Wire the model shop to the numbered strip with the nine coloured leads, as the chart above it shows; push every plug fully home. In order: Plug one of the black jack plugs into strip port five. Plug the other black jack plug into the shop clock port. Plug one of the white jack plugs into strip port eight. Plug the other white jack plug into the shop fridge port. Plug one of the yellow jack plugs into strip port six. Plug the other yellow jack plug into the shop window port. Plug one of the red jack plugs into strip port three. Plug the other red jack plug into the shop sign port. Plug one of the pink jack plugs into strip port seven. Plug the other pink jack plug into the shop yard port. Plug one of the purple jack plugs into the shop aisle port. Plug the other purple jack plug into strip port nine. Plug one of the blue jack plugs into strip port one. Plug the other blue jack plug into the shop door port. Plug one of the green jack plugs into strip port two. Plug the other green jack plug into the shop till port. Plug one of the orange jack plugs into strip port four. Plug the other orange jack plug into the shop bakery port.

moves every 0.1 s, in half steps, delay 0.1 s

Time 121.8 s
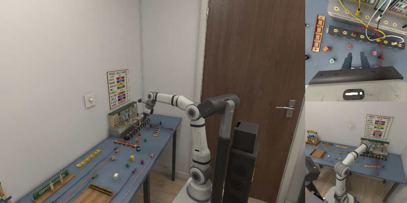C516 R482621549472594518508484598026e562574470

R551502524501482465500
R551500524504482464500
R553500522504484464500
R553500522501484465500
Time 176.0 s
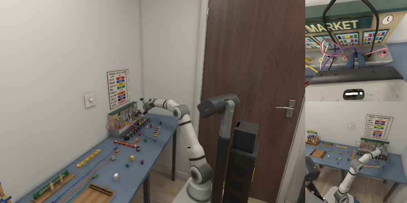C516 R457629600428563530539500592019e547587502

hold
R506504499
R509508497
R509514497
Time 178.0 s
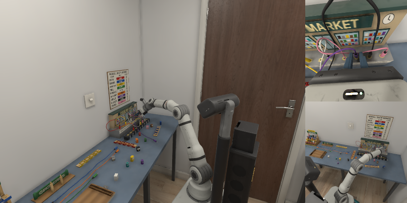C516 R457630600428563530539500592019e547587502

hold
R502496501500500500490
R502496501500500500490
R500498500500500500490
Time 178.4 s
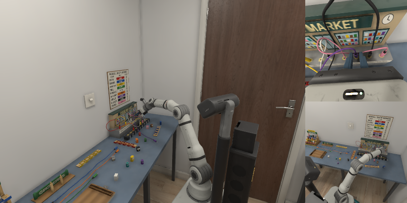C516 R458630600428563530539500592019e547587502

hold
hold
R500500500500500500487
hold
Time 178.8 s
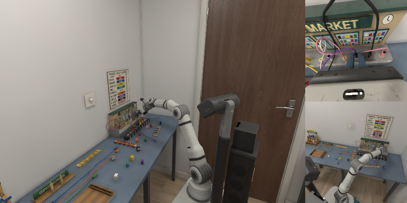C516 R457630600428563530539500592010e547587502

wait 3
R500508500498500499500
R499518502499500497500
R499526502498500496500
R499532502
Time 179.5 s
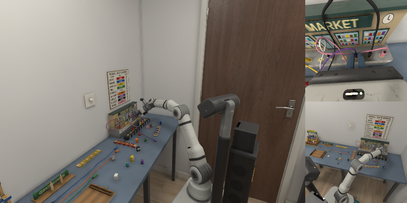C516 R457631600428563531539500592010e547587502

R499532502
R499528502
R499520502496500495500
R500510500498500496500
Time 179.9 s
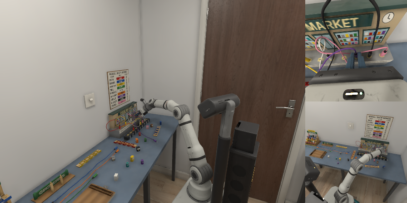C516 R457631600428562531539500592010e547587502

R500508500498500499500
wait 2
R500504500
R500502500498500499510
R500500500498500499509
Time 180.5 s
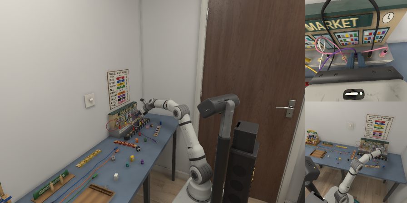C516 R457631600428563530539500592010e547587502

hold
hold
hold
hold
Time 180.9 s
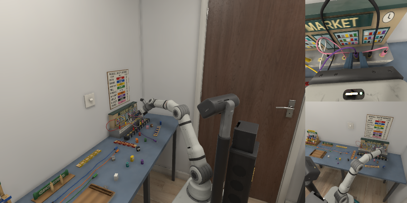C516 R457631600428563530539500592019e547587502

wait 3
R503498499500500500491
R503498499500500500491
R500498500500500500491
R500500500
R500500500500500500488
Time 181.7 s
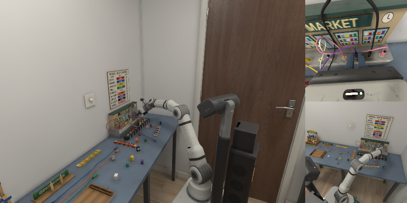C516 R458631600428563530539500592012e547587502

hold
hold
hold
hold
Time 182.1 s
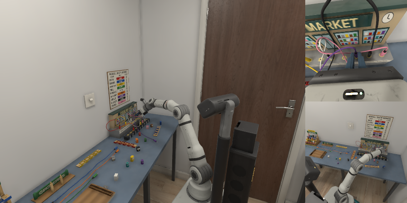C516 R458631600428563530539500592010e547587502

hold
R500510500499500497500
R497518501
R497528501498500496500
R496534502497500493500
R496532502
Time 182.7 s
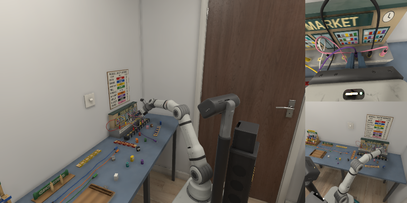C516 R458632600429563531539499592011e547587502

R497524501
R499514502497498498500
R500502500497498501500
R500500500
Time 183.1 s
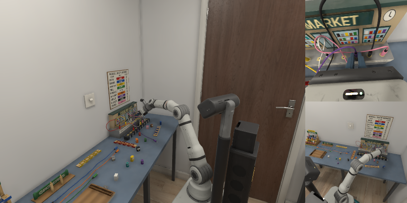C516 R458632600428563530538500592010e547587502

hold
hold
R500500500500500500512
hold
hold
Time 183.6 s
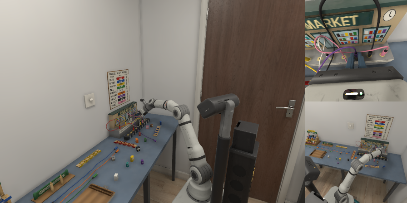C516 R458632600429563530538500592014e547587502

hold
hold
hold
R512490496
R523478491
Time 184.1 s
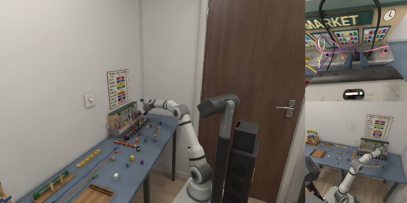C516 R458632600429563530538500592022e547586502

R534466484499502497500
R540462483494502494504
R545454481490504489500
R548452481487506482500
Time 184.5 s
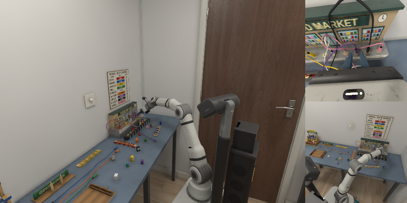C516 R465625597431566529540501592023e551583498

R544456472482508476500
R543464466480510473500
R537480457478510472500
R534496448478510472500
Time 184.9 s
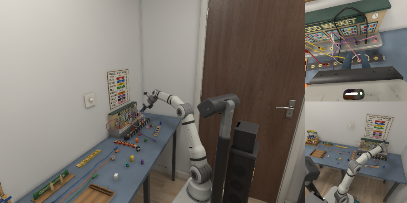C516 R475616591445580523546506589026e552582496

R528512437476510470500
R525522431476510470500
R527526429476510470500
R528526427478510472500
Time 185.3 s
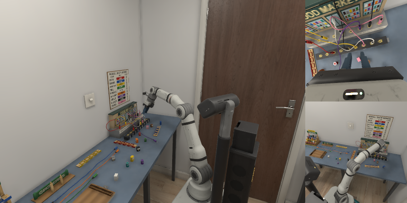C516 R481618577465593512555510583026e551581492

R526526426478510472500
R526526426476510470500
R525526428476510470500
R525526428476510470500
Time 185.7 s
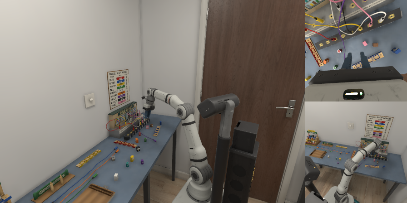C516 R487624562485599499563511577026e550580488

R525526428476510470500
R527526429476510470500
R526524426476510470500
R526524426476510470500
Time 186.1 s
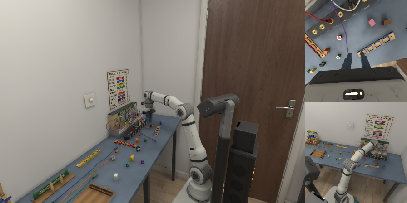C516 R492629546506598482571509570026e549579485

R525524428475508472500
R527524429477508473500
R524522432478510474500
R521520438480510475500
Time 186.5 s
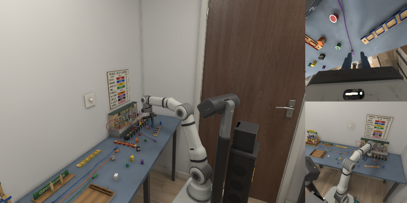C516 R498634531523591466577504564026e549579483

R518518450482508479500
R513512461486504484500
R507506478492502490500
R503502492
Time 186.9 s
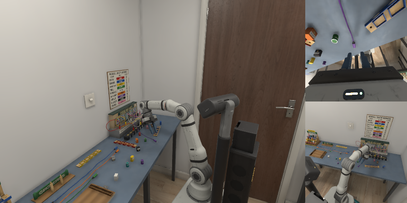C516 R502637521534583455580500560026e548579482

hold
hold
hold
R500514496498498499500
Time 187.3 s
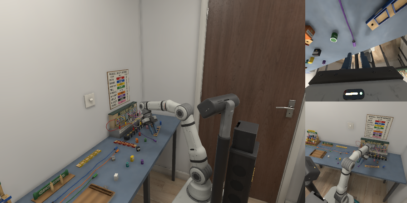C516 R502638521534582454581500559026e548579482

R501530491495496497500
R502542489493496496500
R501546491493496496500
R500544493495496497500
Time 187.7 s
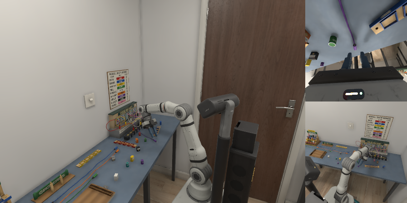C516 R502646519538579452579500562026e546580484

R499538497497498498500
R501526498
R500516500
R500508500
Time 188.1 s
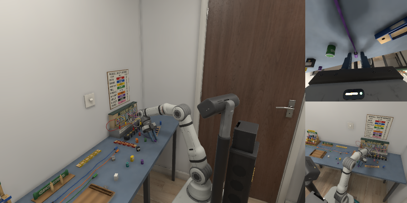C516 R502651518539578451578500562026e544580485

hold
R500506500500500500474
hold
hold
hold
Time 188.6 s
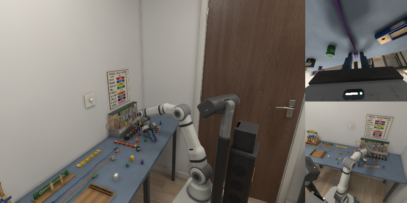C516 R502651518539578450578500562013e544581485

hold
hold
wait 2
R501492498503500502500
R501474498504500505500
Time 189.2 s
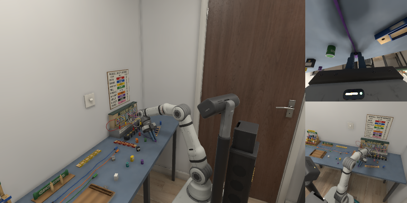C516 R502651518539578451578500562011e545580485

R501450498506498513500
R500434500509496520500
R500420500514494526500
R500414500518494528500
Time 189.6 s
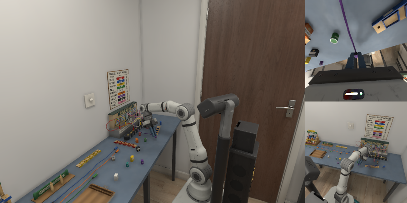C516 R502638518529586458576506565011e552577478

R500410500518492531500
R499410502518492531500
R498412506521492530500
R497420515521492530500
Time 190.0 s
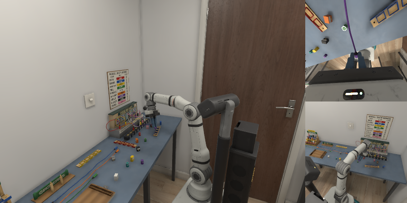C516 R501618519510596472570513570011e561573470

R492438535519492529500
R488458556518494528500
R484480580519494526500
R482494598520494527500
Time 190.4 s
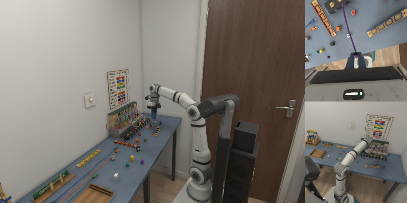C516 R500609528493599484564517575011e564573468

R479504610520494527500
R480508613520494527500
R480508613522496526500
R480508613522496526500
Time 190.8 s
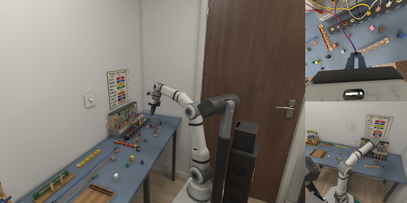C516 R495609554472596500556517581011e561575478

R479508615523494524500
R479510615523494524500
R479508615523494524500
R481508614524494525500
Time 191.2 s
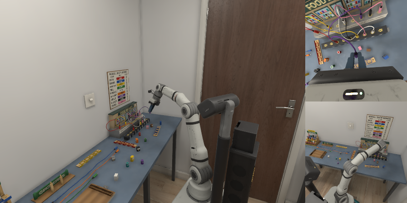C516 R491611579455588513549513586011e558579489

R481508614524494525500
R482508612523494524500
R483514603522494521500
R484522587520496520500
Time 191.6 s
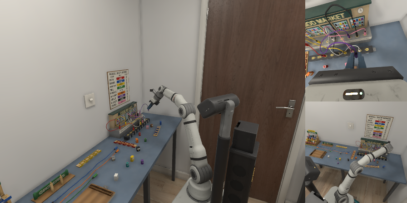C516 R488613602440577524543506590011e556585502

R487532565519496519500
R485546545515496517500
R487558525510496514500
R489564510506498509500
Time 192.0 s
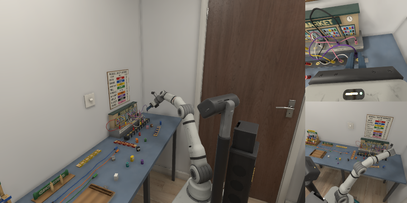C516 R485622613431566529540501592011e556587507

R492558505506498506500
R494550501
R497542501501500503500
R498528499
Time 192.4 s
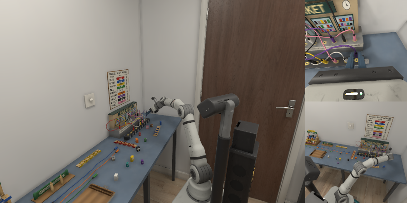C516 R484633613429563531539500592011e556587507

R500514500500500500500
hold
hold
hold
